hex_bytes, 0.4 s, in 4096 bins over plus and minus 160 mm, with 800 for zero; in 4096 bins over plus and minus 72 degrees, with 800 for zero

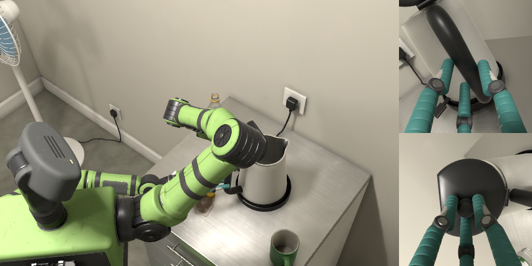R 91 1045 863, 82 57 7, -37 61 -70, 22. L 23 1215 841, 100 0 9, 9 -2 -100, 34. Camera 1340, -3 76 65, 100 4 0

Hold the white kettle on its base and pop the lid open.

7E985479589485182DFFF800800800800800800C0F
